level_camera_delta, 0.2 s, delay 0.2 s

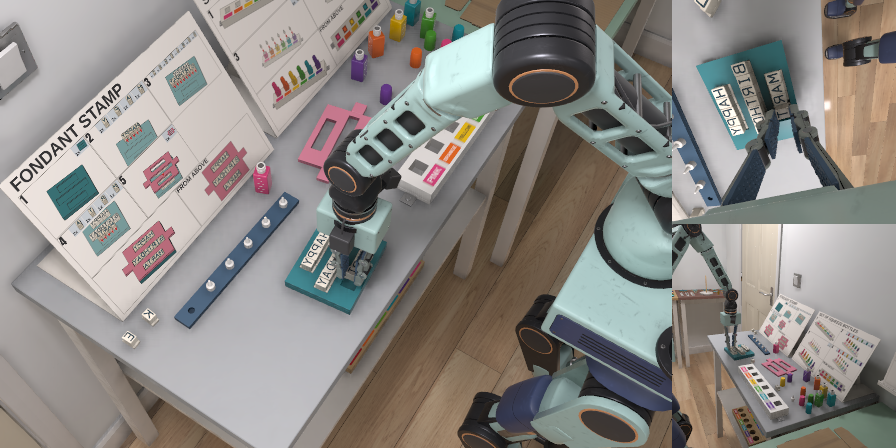R 26 1102 624, -1 100 -1, 90 0 -44, 18. Base. Camera 1156, 0 84 54, 100 0 0

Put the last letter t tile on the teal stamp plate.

R500509502500500500494 B500500500
